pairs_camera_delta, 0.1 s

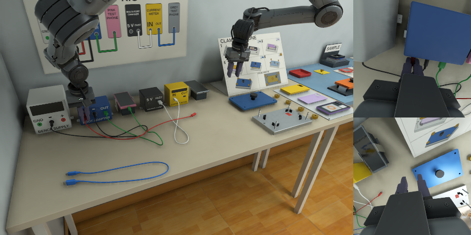R 266 -206 1104, -4 76 65, 99 -7 15, 29. L -365 -4 937, -9 74 66, 91 -21 36, 10. Base. Camera 543, 1 -85 -52

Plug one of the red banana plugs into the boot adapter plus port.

R: position x=-1 y=+0 z=+1 | L: position x=-5 y=-8 z=+8 rotation rx=+0.5 ry=-0.2 rz=+0.2 grip=-10 | base forward=+0 left=+0 turn_left=+0.0
